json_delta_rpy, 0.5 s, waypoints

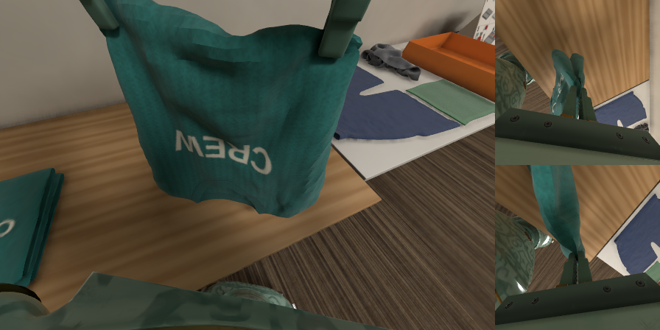R 369 -37 396, 20 -2 -98, 97 -11 20, 5. L 397 190 400, 19 -3 -98, 97 -12 20, 6. Base. Head 9 54. Camera 189 10 448, 58 9 -81, 15 -99 0

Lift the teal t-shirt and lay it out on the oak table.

{"right": {"position": {"x": 6.6, "y": 98.6, "z": -8.2}, "rotation": {"roll": 0.9, "pitch": 7.5, "yaw": -32.2}, "grip": 0.00}, "left": {"position": {"x": 125.2, "y": 46.8, "z": -7.7}, "rotation": {"roll": 0.9, "pitch": 7.4, "yaw": -32.0}, "grip": 0.04}}
